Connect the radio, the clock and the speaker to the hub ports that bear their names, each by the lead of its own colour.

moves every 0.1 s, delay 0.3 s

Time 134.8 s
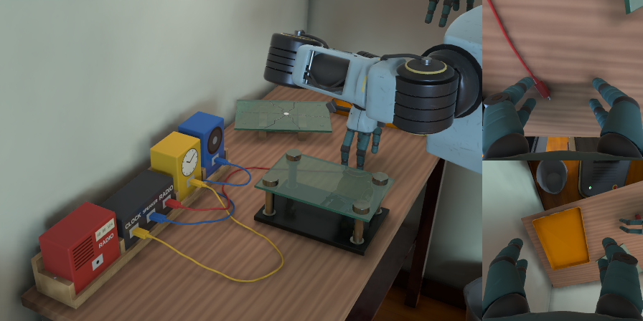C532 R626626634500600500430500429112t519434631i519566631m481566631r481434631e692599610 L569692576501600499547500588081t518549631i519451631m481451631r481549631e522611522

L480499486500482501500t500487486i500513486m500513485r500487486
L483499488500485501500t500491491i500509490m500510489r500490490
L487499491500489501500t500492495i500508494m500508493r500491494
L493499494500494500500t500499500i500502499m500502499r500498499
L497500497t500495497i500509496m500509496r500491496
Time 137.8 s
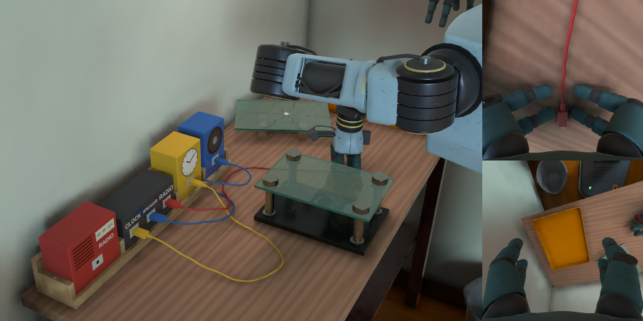C532 R626626634500600500430500429112t519434631i519566631m481566631r481434631e692599610 L559702568498600500501500600024t519520609i519480609m481481609r481519609e516613515

Lt500495500i500505500m500504501r500496501
Lt500495500i500505500m500504501r500496501
Lt500499500i500501500m500501500r500499500
Lt500500499i500502498m500502499r500498499
Lt500499498i500503497m500504497r500496497
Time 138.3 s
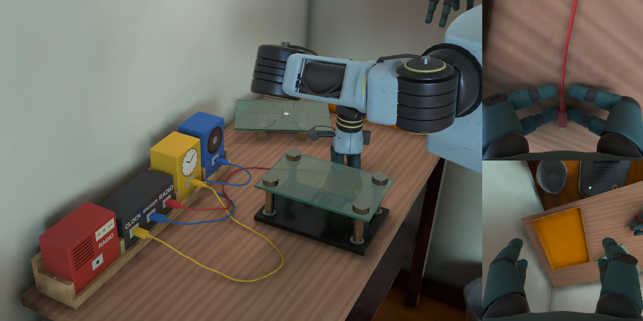C532 R626626634500600500430500429112t519434631i519566631m481566631r481434631e692599610 L559702569498600500501500600011t519514609i519486609m481486608r481514608e516613515

Lt500498498i500504497m500505497r500495497
Lt500497498i500505497m500506497r500494497
Lt500498499i500503499
Lt500498500
Li500501500m500506498r500494498
hold
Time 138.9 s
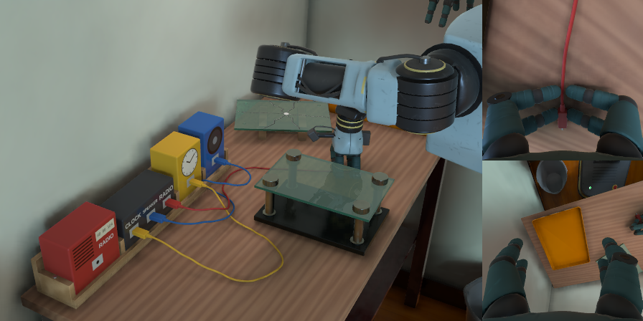C532 R626626634500600500430500429112t519434631i519566631m481566631r481434631e692599610 L559703569498600500501500600003t519511607i519491606m481488607r481512607e516614515

Lt500499500i500502500
L500497498m500507497r500493497
L500491498i500502499
L500480499t500499500i500502499
L500471499m500506497r500494497
L500476499i500501500
L500486499m500505497r500495497
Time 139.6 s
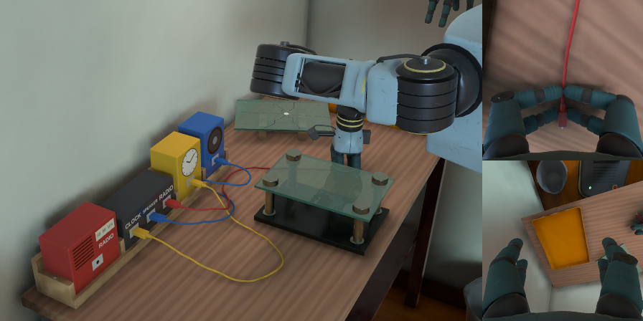C532 R625626635500600500430500429112t519434631i519566631m481566631r481434631e692599610 L559701568498600500501500600000t519509607i519493606m481488609r481512609e516613515

Lt500500501i500500501m500505498r500495498
Li500499501m500504499
Lr500496499
Lm500503498
hold
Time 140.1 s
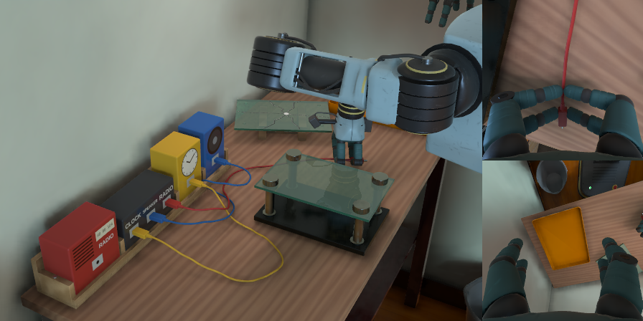C532 R626626634500600500430500429112t519434631i519566631m481566631r481434631e692599610 L559694568498600500501500600001t519509608i519492607m481488609r481512609e515609514

Li500499501m500503498r500497498
Lt500501501
L499497499
L496491501t500502501i500498501m500502499r500498499
L491483505500496500500
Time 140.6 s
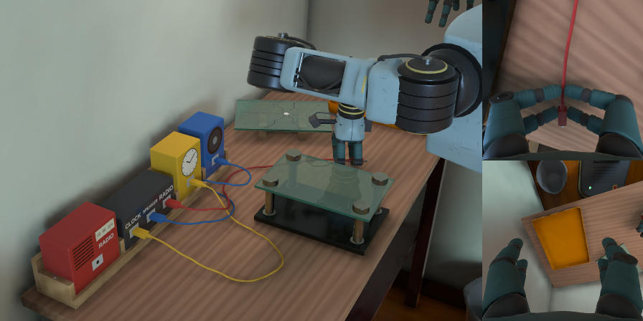C532 R625626634500600500430500429112t519434631i519566631m481566631r481434631e692599610 L559694568498600500501500600001t519509608i519491608m481487610r481513610e515609514

L485476510500488500500t500501500m500503499
L481476512500477500500m500503498r500497498
L481481512500465499500m500504498r500496498
L482488511500457499500
L483493510500453499500
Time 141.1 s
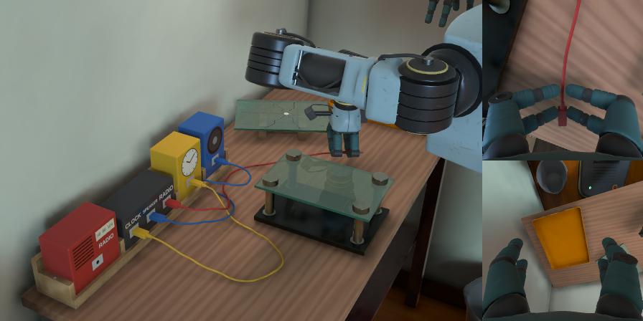C532 R626626634500600500430500429112t519434631i519566631m481566631r481434631e692599610 L556688571498600500494500600005t519511609i519489609m481487610r481513610e514607513

L484496509501452499500m500505497r500495497
L484497509501452500500
L484498510501452500500e500499500
L483498510501452500500m500505497
L483499510501451499500m500506496r500494496
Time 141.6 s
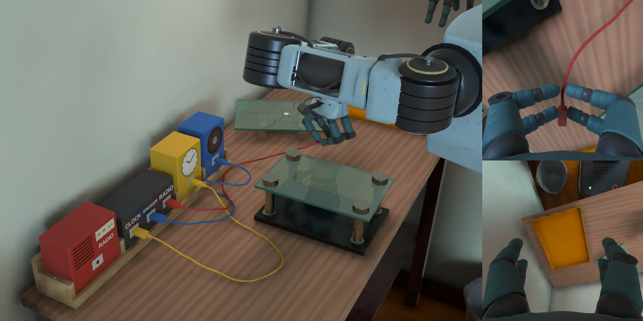C532 R625626635500600500430500429112t519434631i519566631m481566631r481434631e692599610 L548684576500600499436501576005t519511609i519489609m481487610r481512610e513606512

L483499510501451499500
L483500509501451499500
L483499509501452500500m500506496r500494496
L483499507501452501500m500507496
L482499506501452501500r500493496
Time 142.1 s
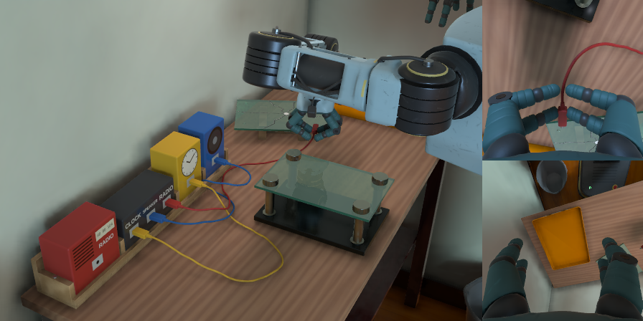C532 R625626635500600500430500429112t519434631i519566631m481566631r481434631e692599610 L541684580501600500401501515005t519511609i519489609m481488610r481512610e512606512

L481500504501452501500
L481500501502452501500m500507495r500493495
L478500496502454501500
L474499488501459501500m500508495r500492495
L470499478501469500500
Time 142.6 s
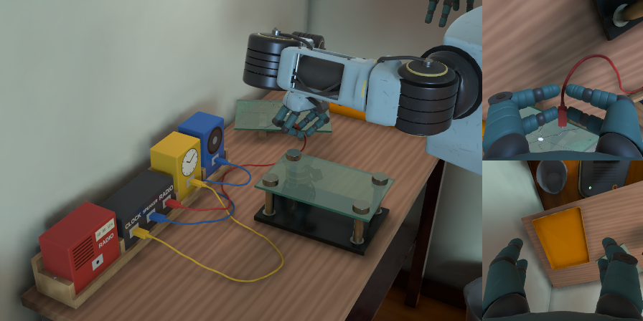C532 R626626635500600500430500429112t519434631i519566631m481566631r481434631e692599610 L534684583500600502412501453005t519511609i519489609m481488610r481512610e513607512

L468499467500481500500
L468499458e479492462
L469499453500498500500r500491494
L470500451m500509495
L471501450m500509494
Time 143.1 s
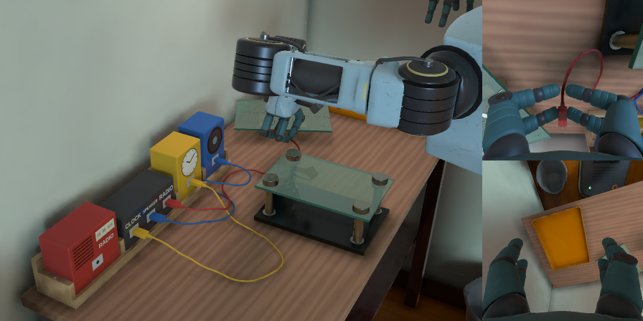C532 R625626635500600500430500429112t519434631i519566631m481566631r481434631e692599610 L522684576498600503450501413005t519511609i519489609m481488610r481512610e508606505

L471500451
L472499450
L473499450
L473500450r500490494
L474500450m500510494
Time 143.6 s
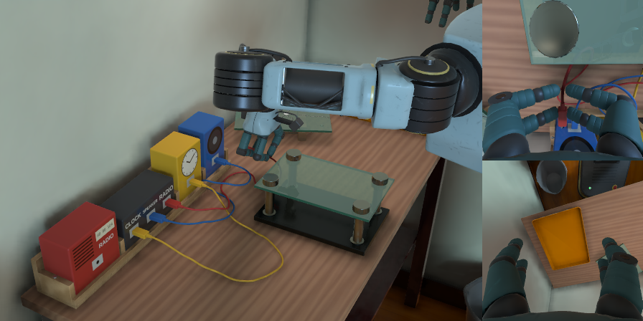C532 R625626634500600500430500429112t519434631i519566631m481566631r481434631e692599609 L509684556498600503451502413005t519511609i519489609m481488610r481512610e500603484

L474500450r500490493
Re499500501 L474500450m500510493e506497454
L475500449
L476500449
L477499448
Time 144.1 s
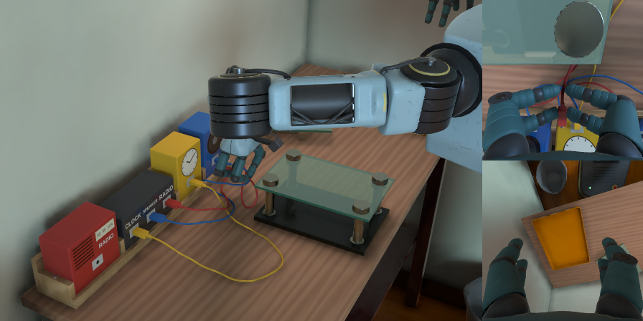C532 R625626634500600500430500429112t519434631i519566631m481566631r481434631e692599609 L498684534498600503451502413005t519511609i519489609m481488610r481512610e499603462

L478500449m500511493r500489493
L478500450m500511492r500489492
L481500455
L485500464
L490499476
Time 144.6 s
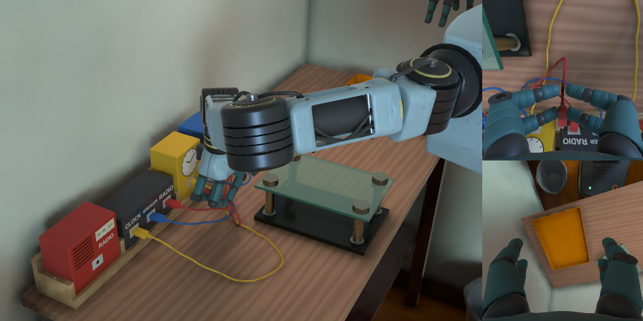C532 R625626634500600500430500429112t519434631i519566631m481566631r481434631e692599610 L488684513498600503451502413005t519511609i519489609m481488610r481512610e505603442

L495499487
hold
Lr500488491
Lm500512491
hold
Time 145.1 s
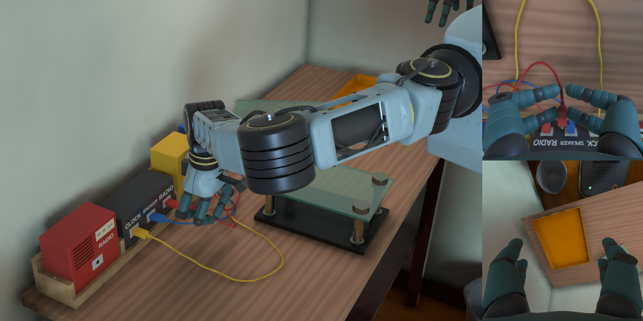C532 R625626634500600500430500429112t519434631i519566631m481566631r481434631e692599610 L483684501498600503451501413005t519511609i519489609m481488610r481512610e511604432

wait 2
L501500500
hold
Lr500488490
Lr500487490
Lm500513491
hold
Lm500513490
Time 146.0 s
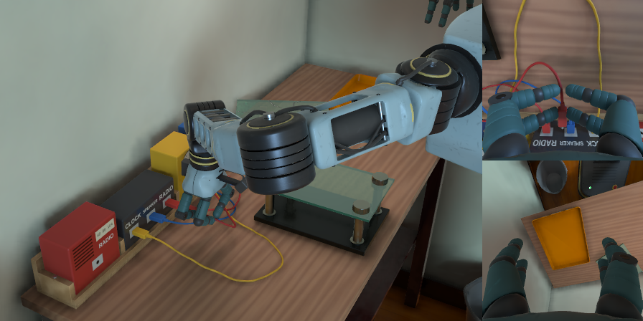C532 R625626634500600500430500429112t519434631i519566631m481566631r481434631e692599610 L483684501498600502451501413005t519511609i519489609m481488610r481512609e511604432

L497499492
L492499482
L483499466r500487490
L476500453
L469501444499500499500
L464502441498500499500m500514490
L459505443498501498500r500486490
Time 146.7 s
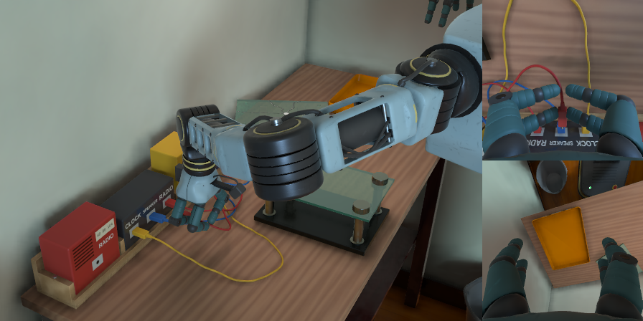C532 R625626634500600500430500429112t519434631i519566631m481566631r481434631e692599610 L479684494498600502451501413005t519511609i519489609m481488609r481511609e513605429

L455507448498501499500
L453512462m500514489r500486489
L454516478498500500500
L461517494
L470514503
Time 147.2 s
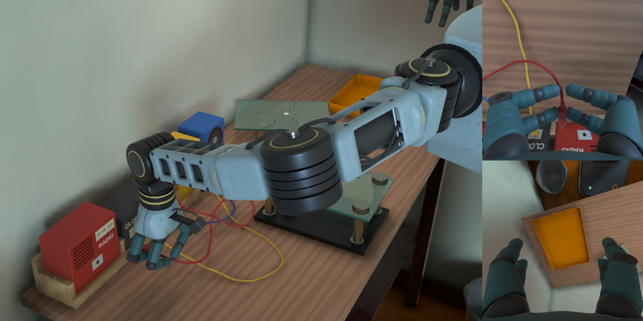C532 R625626634500600500430500429112t519434631i519566631m481566631r481434631e692599610 L463686470501600501450501413005t519511609i519489609m481489609r481511609e519605423

L483509505
hold
L499501501
Lr500485489
hold
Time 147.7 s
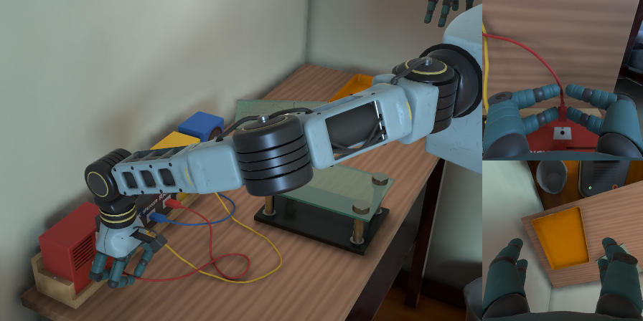C532 R625626634500600500430500429112t519434631i519566631m481566631r481434631e692599610 L449692468501600500450500413005t519511609i519489609m481489609r481511609e510606433

Lm500515489
L499499501
L497498502m500515488
L496498503r500485488
L496499503
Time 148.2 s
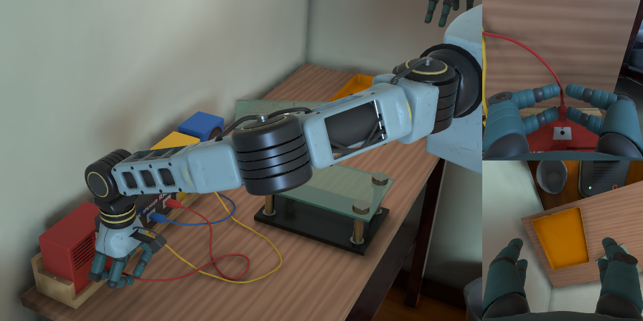C532 R625626634500600500430500429112t519434631i519566631m481566631r481434631e692599610 L449692468501600499450500413005t519511609i519489609m481489609r481511609e510606433

L496499503
L496499503
L497499502
hold
hold
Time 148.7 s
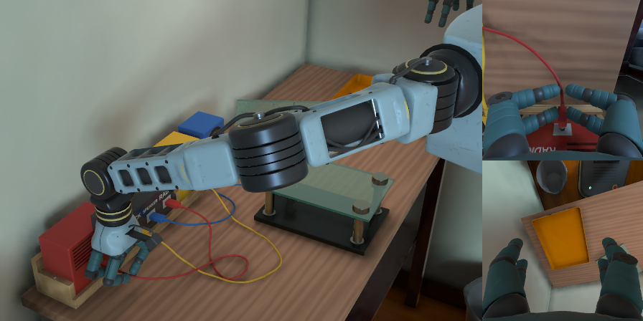C532 R625626634500600500430500429112t519434631i519566631m481566631r481434631e692599610 L447692469501600500450500413005t519511609i519489609m481489609r481511609e509606435

hold
Lr500484488
Lm500516487
L500499499
Lr500484487
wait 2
L500500499
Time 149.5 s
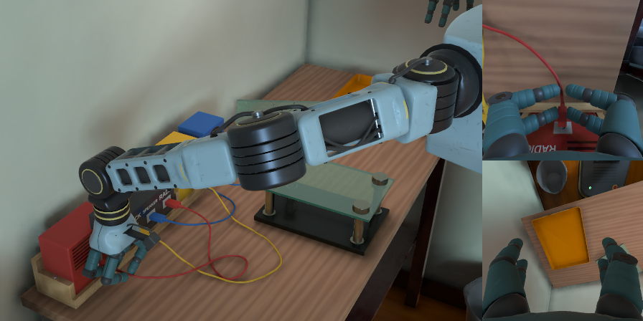C532 R625626634500600500430500429112t519434631i519566631m481566631r481434631e692599610 L446692469501600500450500413005t519511609i519489609m481489609r481511609e508606436

L500500498
hold
hold
Lm500517486
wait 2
L499500500
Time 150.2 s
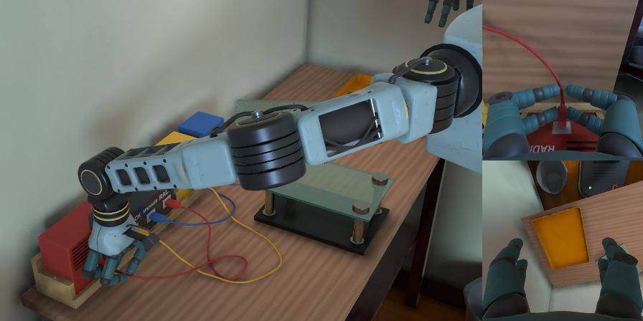C532 R625626634500600500430500429112t519434631i519566631m481566631r481434631e692599610 L446692469501600500450500413005t519511609i519489609m481489609r481511609e508606436

L497500501
L495500503
L493499504r500484486
L492500505
L492500505
hold
Lm500517485
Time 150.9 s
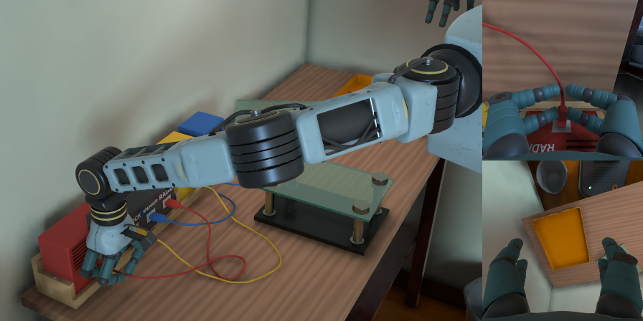C532 R626626634500600500430500429112t519434631i519566631m481566631r481434631e692599610 L445692469501600499450500413005t519511609i519489609m481489609r481511609e507607438

Lr500483486
Lm500518485
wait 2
L495500502
L494500503
L493500503
L493500504
hold
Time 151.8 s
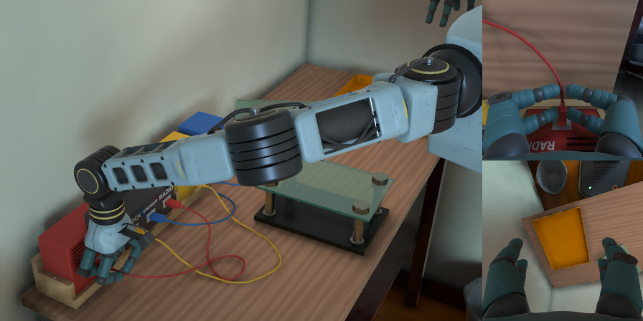C532 R626626634500600500430500429112t519434631i519566631m481566631r481434631e692599610 L444692470500600500450500413005t519511609i519489609m481489609r481511609e507607439

hold
L496501502
L498501501t500506500i500494500m500513486r500489488
L499500500t500508500i500492500m500510487r500491489
Li500493500m500509488r500493489
L498499501t500503500m500508489r500493491
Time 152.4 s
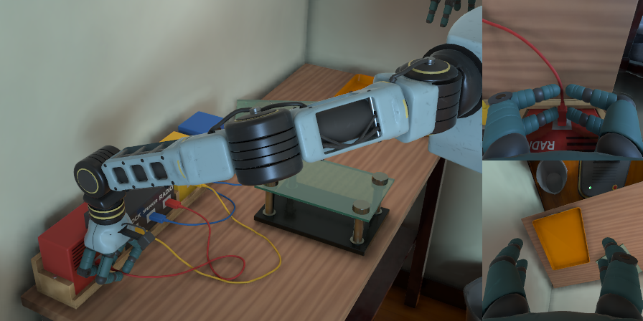C532 R626626634500600500430500429112t519434631i519566631m481566631r481434631e692599610 L444692470500600499450500413005t519511609i519489609m481489609r481511609e506607440

Lm500507491r500495492
Lm500506493r500496494
L498497501m500506494r500497495
L501491499m500505496r500498497
L507483496m500504497r500498499
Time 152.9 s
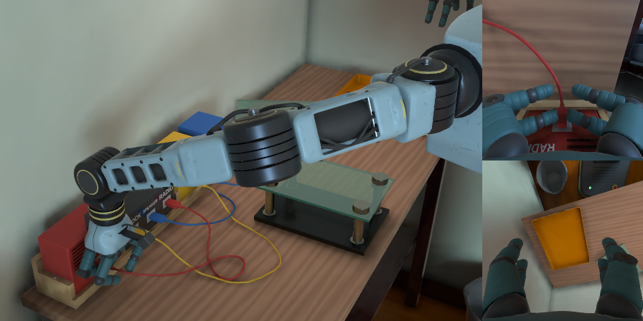C532 R625626634500600500430500429112t519434631i519566631m481566631r481434631e692599610 L444692470501600499450500413020t519518609i519482609m481488605r481512605e507607439

L521477489m500503498r500499500
L537475481t500505500i500495500m500497500r500505501
L550476477t500515508i500484508m500479514r500521513
L556476477t500523518i500472522m500465528r500534527
L558475479t500526520i500477520m500469524r500529523
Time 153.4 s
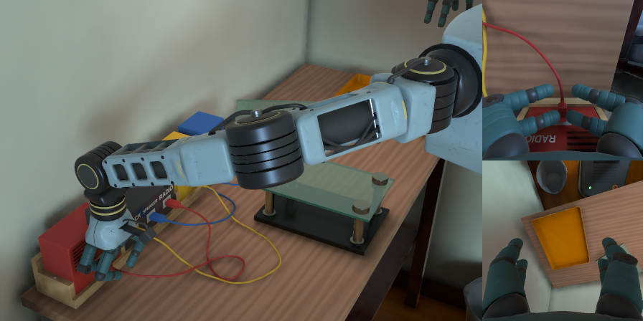C532 R625626634500600500430500429112t519434631i519566631m481566631r481434631e692599610 L446688469500600499450500413020t519518609i519481609m481490603r481511604e509606435

L558472481r500519514e547504462
L558470483i500490505m500486505r500512505e549504466
L558469483t500504502i500494502m500492502e553505469
L558469483t500502500e553503474
L558469483t500501500e553501479
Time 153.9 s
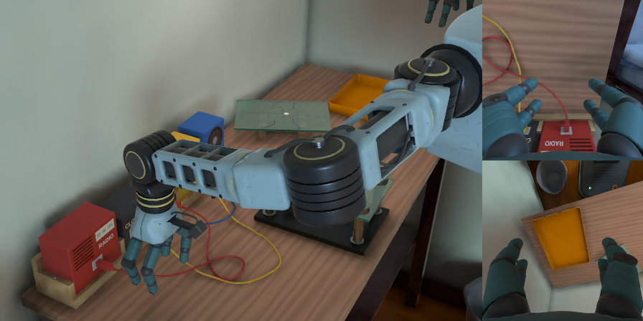C532 R625626634500600500430500429112t519434631i519566631m481566631r481434631e692599610 L468678460499600499450499413075t519547630i519455629m481457629r481543629e528605415

L556470484e555501482
L553472484e553500487
L544477487e544500492
L532483490e533500495
L519490495e518500498
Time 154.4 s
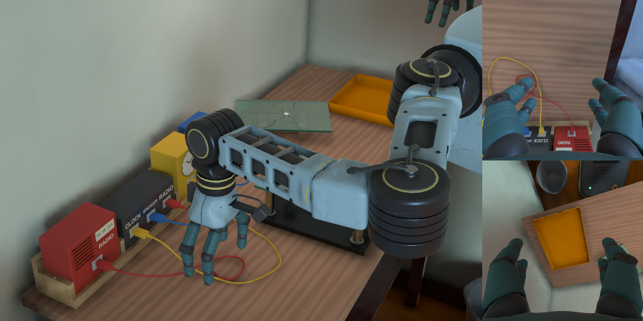C532 R625626634500600500430500429112t519434631i519566631m481566631r481434631e692599610 L492665454499600499450499413085t519551631i519449631m481449631r481550631e551606404

Le506500500
hold
hold
hold
hold
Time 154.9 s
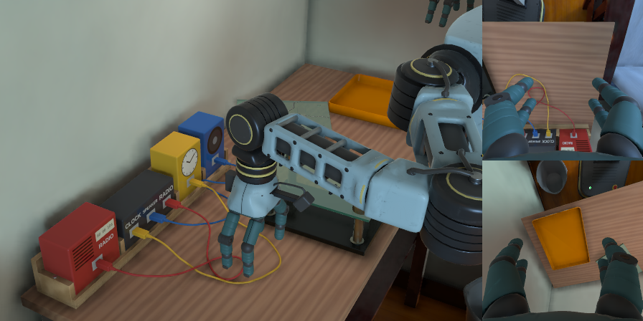C532 R626626634500600500430500429112t519434631i519566631m481566631r481434631e692599610 L505658450500600499450499413085t519551631i519449631m481449631r481550631e564607402

hold
hold
L500500499
hold
hold
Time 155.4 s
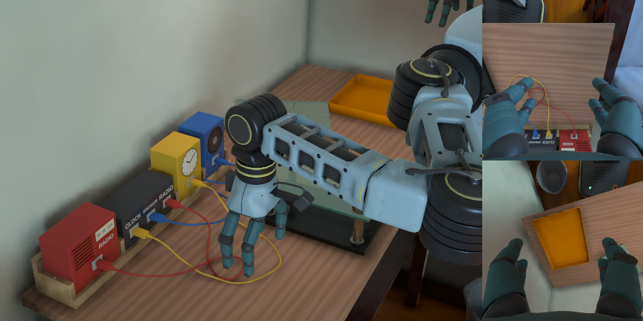C532 R625626634500600500430500429112t519434631i519566631m481566631r481434631e692599610 L505658450501600499450500413085t519551631i519449631m481449631r481550631e564607402

hold
hold
hold
hold
hold
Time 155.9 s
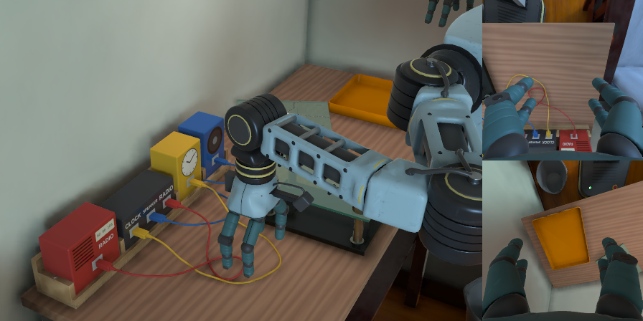C532 R625626634500600500430500429112t519434631i519566631m481566631r481434631e692599610 L505658450501600499450500413085t519551631i519449631m481449631r481550631e564607402

done
